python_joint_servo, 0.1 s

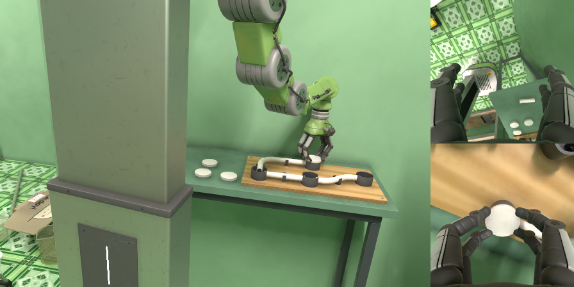R joints 18 27 18 49 142 115 -2, 582 -362 55, -1 -1 -100, -59 81 0, 36, tips 21 -24 145, 18 28 145, -18 26 145, -18 -25 145. L joints 44 -18 85 49 113 156 -122, 376 481 225, 0 0 -100, 98 -20 0, 126, tips 18 74 147, 18 -74 147, -18 -74 147, -18 74 147. Torso joints 803. Base. Camera -665 -373 512, 90 29 -34, 32 -95 5
right.servo_j([0.314, 0.463, 0.319, 0.851, 2.471, 2.003, -0.042])
right.gripper.move(0.036)
right.move_thumb(0.021, -0.024, 0.145)
right.move_index(0.018, 0.028, 0.145)
right.move_middle(-0.018, 0.026, 0.145)
right.move_ring(-0.018, -0.025, 0.145)
left.servo_j([0.771, -0.314, 1.487, 0.848, 1.978, 2.717, -2.135])
left.gripper.move(0.126)
left.move_thumb(0.018, 0.074, 0.147)
left.move_index(0.018, -0.074, 0.147)
left.move_middle(-0.018, -0.074, 0.147)
left.move_ring(-0.018, 0.074, 0.147)
torso.move(0.803)
base.move(0.000, 0.000, 0.000)

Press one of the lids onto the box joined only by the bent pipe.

right.servo_j([0.315, 0.466, 0.319, 0.849, 2.470, 2.005, -0.043])
right.gripper.move(0.022)
right.move_thumb(0.020, -0.013, 0.141)
right.move_index(0.018, 0.011, 0.140)
right.move_middle(-0.018, 0.009, 0.140)
right.move_ring(-0.018, -0.009, 0.140)
left.servo_j([0.772, -0.315, 1.485, 0.850, 1.980, 2.715, -2.134])
